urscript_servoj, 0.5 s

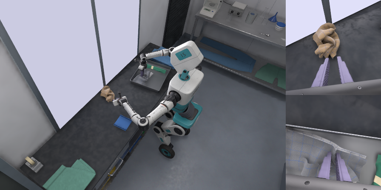R joints 94 15 -106 62 101 -79 34, 572 -103 22, 0 0 -100, 21 -98 0, 14. L joints 63 82 -74 106 84 -37 0, 552 375 61, 64 -28 -71, -40 -92 0, 25. Torso joints 252. Base. Camera -290 1231 1639, 33 -53 -78, -81 -58 6
servoj([1.6468, 0.2576, -1.8479, 1.0873, 1.7635, -1.3809, 0.5902]) # right
rq_move(227) # right
servoj([1.1064, 1.4370, -1.2873, 1.8422, 1.4748, -0.6423, -0.0087]) # left
rq_move(204) # left
set_torso([0.252])
set_base([0.000, 0.000, 0.0000])

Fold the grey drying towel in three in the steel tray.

servoj([1.6537, 0.2633, -1.8434, 1.0936, 1.7647, -1.3886, 0.5908]) # right
rq_move(239) # right
servoj([1.1066, 1.4370, -1.2872, 1.8420, 1.4756, -0.6426, -0.0092]) # left
